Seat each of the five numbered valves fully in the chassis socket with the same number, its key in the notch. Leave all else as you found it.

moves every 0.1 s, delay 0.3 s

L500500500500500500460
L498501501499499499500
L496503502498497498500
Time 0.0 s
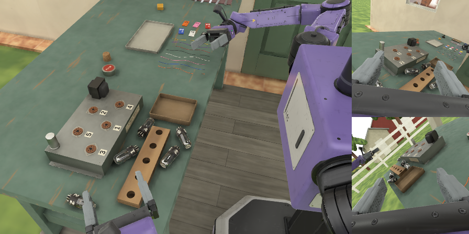C547 R524641478429507430438541567094e638614485 L467622324464507593593492537094e561617233

L490507505495494496500
L485512508492490494500
L480515510490486492500
L478516511489484491500
L477516512488484491500
L477516513488484491500
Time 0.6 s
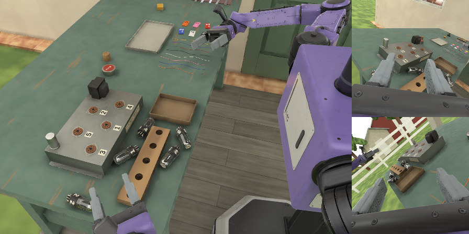C547 R524641477429507430438541567094e638614485 L465624326459513590590490543054e560615234

L477517514488484491500e473438521
L478517512489484490500e473411537
L478519508488483490500
L477522505487482491500
L477527505487482492500
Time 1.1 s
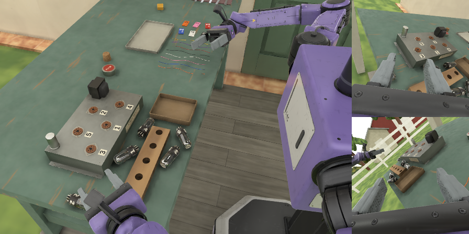C547 R524641477428507430438541567094e638614485 L455632332443535574576488564054e551602238

L477533507487482491500
L478538508488483491500
L479540508488483491500
L482537508489485492500
L486532507491488493500
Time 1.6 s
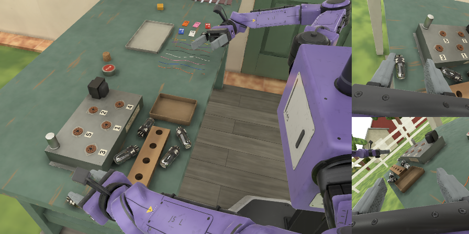C547 R524641478428507430438541567094e638614485 L444644336433557548554492584054e536561277

L491522505493492495500
hold
hold
hold
hold
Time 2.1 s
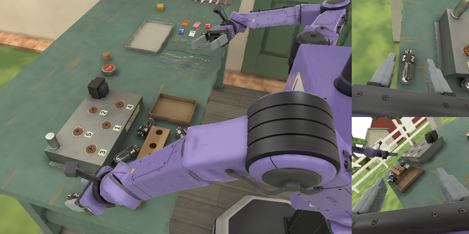C547 R523641478428507430438541567094e638614485 L438657339433569528538499593054e529560302

L500502500
L500510500
L500519500500499500500e489510500
L499523499
L499521499
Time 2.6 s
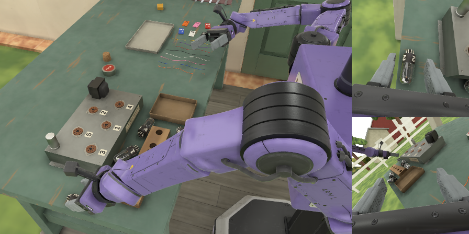C547 R524641478428507430438541567094e638614485 L438659339433570526536500593054e529560304

L500516500
L501512501e493508495
Le496505495
L500503500
hold
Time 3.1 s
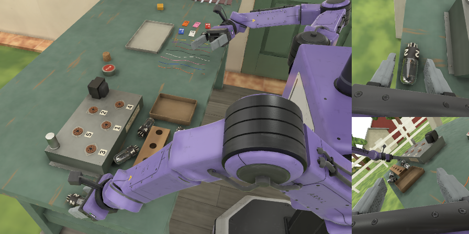C547 R523641478428507430438541567094e638614485 L437667339433570525536500593054e524564304

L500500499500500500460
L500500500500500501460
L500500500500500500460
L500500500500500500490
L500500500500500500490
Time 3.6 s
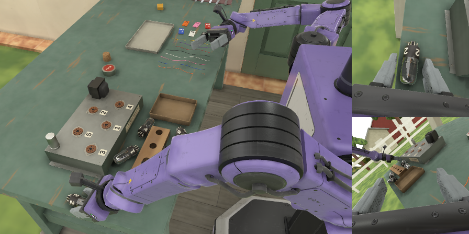C547 R524641478429507430438541567094e638614485 L437668339433569525536500593028e523565303

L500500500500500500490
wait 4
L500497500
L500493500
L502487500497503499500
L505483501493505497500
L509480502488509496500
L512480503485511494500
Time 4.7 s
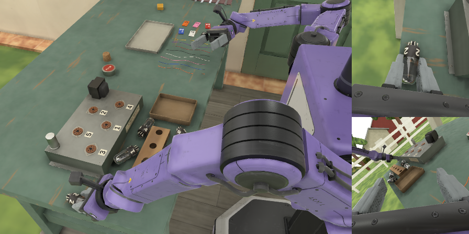C547 R523641478429507430438541567094e638614485 L437667339433570525536500593027e524565303

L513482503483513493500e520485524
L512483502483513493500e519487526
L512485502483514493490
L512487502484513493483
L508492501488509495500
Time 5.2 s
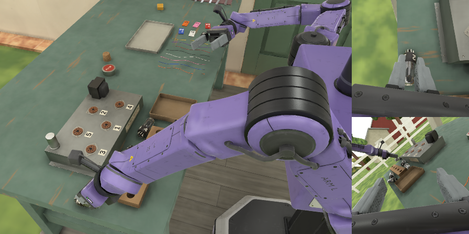C547 R524641478429507430438541567094e638614485 L442659340442579520550515585017e531558309

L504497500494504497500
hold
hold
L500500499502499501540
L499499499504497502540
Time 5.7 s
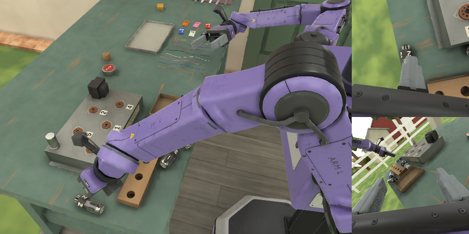C547 R524641478428507430438541567094e638614485 L445655340450586513563525574000e537555318

L498499498509494503540
L497499497512492504515
L497500496515490505500
L497501495516489506500
L497504495517488507500
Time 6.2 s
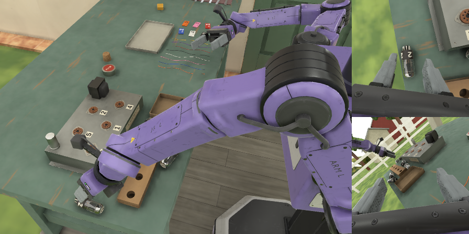C547 R524641478429507430438541567094e638614485 L445654340447583517558520579054e536555314

L496507495516489507500
L497510496514491505500
L498510497511493504500
L499507499
hold
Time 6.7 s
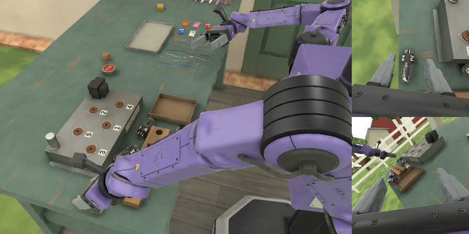C547 R524641478429507430438541567094e638614485 L443656338437573526543506590054e534556303

hold
hold
hold
L499509499
L499519499
